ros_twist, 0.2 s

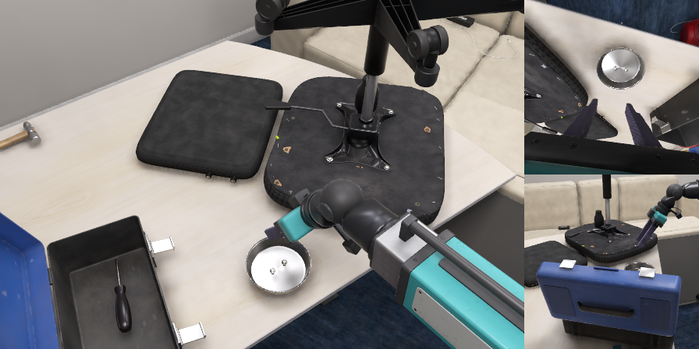R 751 63 179, 54 5 -84, -10 100 0, 60. Camera 239 413 1070, 56 -33 -76, -54 -84 -3

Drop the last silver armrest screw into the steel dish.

finished: true
